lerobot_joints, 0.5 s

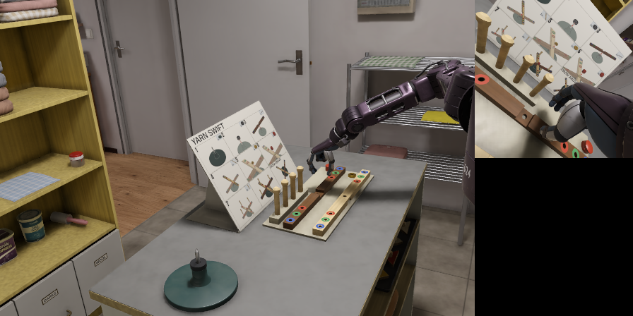R joints 103 106 -128 99 55 -33 43, 334 -549 87, 0 0 -100, 88 -48 0, 36, tips 13 15 104, 20 64 105, 5 64 105, -9 34 56, -18 32 50. Torso joints 741. Base. Camera 464 732 666, 9 -92 -38, -99 -7 -7
{"j1.pos": 102.8, "j2.pos": 106.1, "j3.pos": -128.4, "j4.pos": 98.8, "j5.pos": 54.6, "j6.pos": -33.2, "j7.pos": 42.8, "grip.pos": 44, "thumb_x.pos": 12.6, "thumb_y.pos": 15.4, "thumb_z.pos": 104.5, "index_x.pos": 20.1, "index_y.pos": 63.8, "index_z.pos": 105.3, "middle_x.pos": 5.4, "middle_y.pos": 63.7, "middle_z.pos": 104.8, "ring_x.pos": -8.6, "ring_y.pos": 34.1, "ring_z.pos": 55.8, "little_x.pos": -17.8, "little_y.pos": 32.5, "little_z.pos": 49.9, "t1.pos": 740.8, "forward.pos": 0.0, "left.pos": 0.0, "turn_left.pos": 0.0}

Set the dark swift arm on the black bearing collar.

{"j1.pos": 95.3, "j2.pos": 100.9, "j3.pos": -131.1, "j4.pos": 95.6, "j5.pos": 46.5, "j6.pos": -24.8, "j7.pos": 55.9, "grip.pos": 44, "thumb_x.pos": 12.7, "thumb_y.pos": 15.2, "thumb_z.pos": 104.5, "index_x.pos": 20.0, "index_y.pos": 63.3, "index_z.pos": 105.3, "middle_x.pos": 5.4, "middle_y.pos": 63.0, "middle_z.pos": 104.5, "ring_x.pos": -8.7, "ring_y.pos": 34.2, "ring_z.pos": 55.9, "little_x.pos": -18.1, "little_y.pos": 33.2, "little_z.pos": 49.5, "t1.pos": 740.6, "forward.pos": -0.1, "left.pos": 0.1, "turn_left.pos": 0.0}
